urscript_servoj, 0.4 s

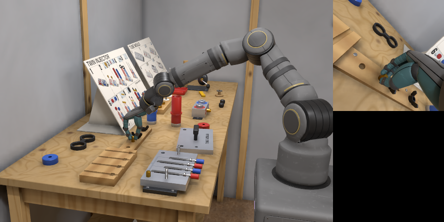R joints 58 47 52 93 -65 27 35, 583 -155 31, 0 0 -100, 98 -18 0, 5, tips 12 30 104, 20 47 106, 5 49 105. Torso joints 465. Base. Camera 218 947 476, 21 -93 -29, -97 -23 2
servoj([1.0057, 0.8235, 0.9080, 1.6257, -1.1281, 0.4724, 0.6037])
rq_move(238)
set_thumb([0.012, 0.030, 0.104])
set_index([0.020, 0.047, 0.106])
set_middle([0.005, 0.049, 0.105])
set_torso([0.465])
set_base([0.000, 0.000, 0.0000])

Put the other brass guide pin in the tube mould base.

servoj([1.0200, 0.7768, 0.9292, 1.6460, -1.0993, 0.4951, 0.6187])
rq_move(255)
set_thumb([0.014, 0.043, 0.100])
set_index([0.018, 0.040, 0.103])
set_middle([0.004, 0.043, 0.102])
set_base([0.000, 0.000, -0.0002])
